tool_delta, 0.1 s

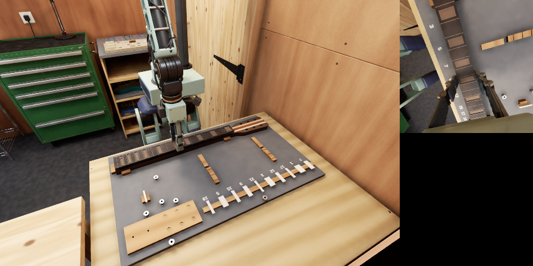R -90 499 554, 0 100 0, 41 0 -91, 50. Base. Camera 561, 0 64 77, 100 1 0

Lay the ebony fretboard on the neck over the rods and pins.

R499500501500500500489 B500500500
